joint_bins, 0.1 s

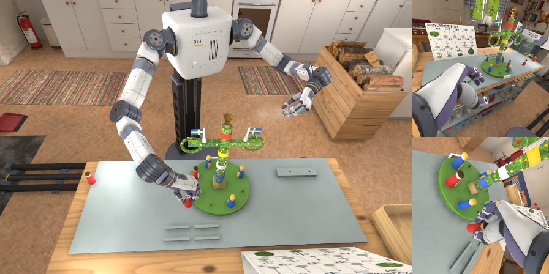R joints 49 40 -32 63 85 -79 -91, 652 -328 99, 31 -2 -95, 3 100 -1, 17, tips 15 28 124, 24 61 126, 6 60 125, -10 43 57, -22 42 52. L joints 23 50 -10 100 104 -75 0, 493 229 215, -30 -65 -70, -84 53 -13, 36, tips 15 -21 125, 24 -73 125, 6 -72 125, -10 -40 66, -22 -39 59. Torso joints 736. Base. Camera 1055 -495 891, -60 34 -72, 45 89 4

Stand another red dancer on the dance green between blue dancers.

132 120 126 123 127 128 127 7 128 128 128 128 128 128 128 128 128 128 128 128 128 128 128 128 128 128 128 128 128 128 95 128 128 128 128 128 128 128 128 128 128 128 128 128 128 128 128 128 128 128
